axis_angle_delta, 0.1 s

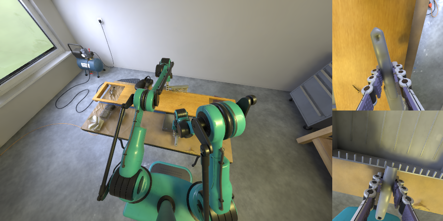R 391 7 35, -12 -1 -99, 6 -100 1, 21. L 787 171 132, 6 -4 -100, 94 32 4, 21. Camera 47 17 856, 56 12 -82, 22 -98 0

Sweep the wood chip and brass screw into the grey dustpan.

right position: 0.6 0.4 0.0; rotation: 0.09 -0.24 -0.97 1.9; gripper: 0.0
left position: 3.4 -1.4 -1.5; rotation: -0.05 -0.37 0.93 4.0; gripper: 0.0
